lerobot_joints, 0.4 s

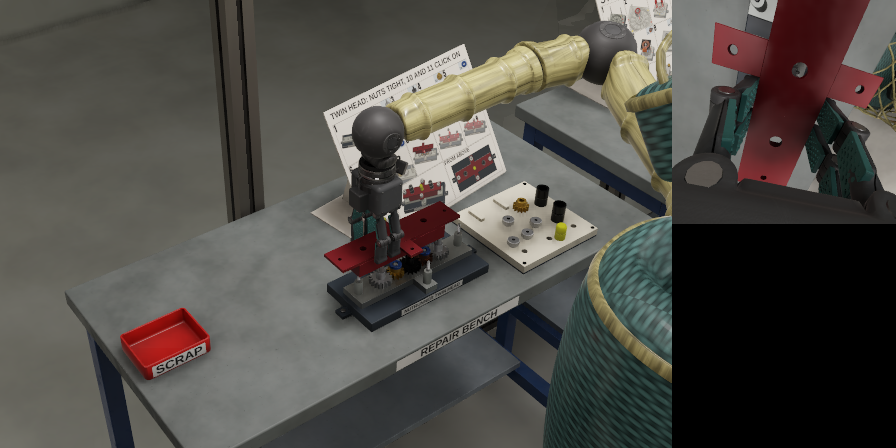R joints 106 32 83 114 -77 -86 -3, 629 -5 145, 0 -1 -100, -99 11 0, 57. Torso joints 611. Base. Camera -317 967 1211, 58 -54 -60, -68 -73 0
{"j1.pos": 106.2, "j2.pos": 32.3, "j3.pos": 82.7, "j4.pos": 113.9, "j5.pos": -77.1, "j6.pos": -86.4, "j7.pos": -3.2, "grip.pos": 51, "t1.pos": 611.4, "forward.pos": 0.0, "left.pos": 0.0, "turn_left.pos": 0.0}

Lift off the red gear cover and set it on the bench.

{"j1.pos": 105.8, "j2.pos": 21.6, "j3.pos": 83.5, "j4.pos": 107.7, "j5.pos": -76.4, "j6.pos": -85.8, "j7.pos": 1.2, "grip.pos": 42, "t1.pos": 611.3, "forward.pos": 0.0, "left.pos": 0.0, "turn_left.pos": 0.0}
